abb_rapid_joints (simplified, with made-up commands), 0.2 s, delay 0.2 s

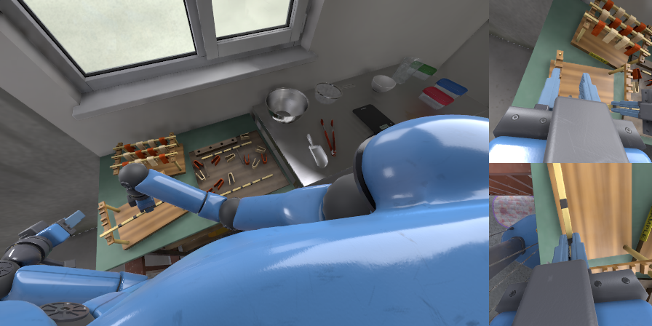R joints -51 32 83 13 -103 -45, 399 258 180, -6 29 -96, 98 19 0, 8. L joints 54 2 140 37 -107 -21, 401 439 290, 72 0 -70, 14 -98 14, 34. Torso joints 718. Base. Camera 92 -25 827, 47 -19 -86, -38 -92 0
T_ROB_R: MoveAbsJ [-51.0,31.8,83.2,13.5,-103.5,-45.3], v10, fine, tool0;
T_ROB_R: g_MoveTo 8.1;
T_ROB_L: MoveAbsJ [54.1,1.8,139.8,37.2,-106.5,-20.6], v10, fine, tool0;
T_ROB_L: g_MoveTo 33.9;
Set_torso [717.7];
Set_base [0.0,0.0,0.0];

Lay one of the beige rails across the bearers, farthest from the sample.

T_ROB_R: MoveAbsJ [-51.4,34.4,77.7,13.3,-100.6,-45.8], v150, fine, tool0;
T_ROB_R: g_MoveTo 0.0;
T_ROB_L: MoveAbsJ [54.2,1.7,139.7,37.2,-106.4,-20.7], v10, fine, tool0;
Set_base [-0.1,-0.2,0.0];
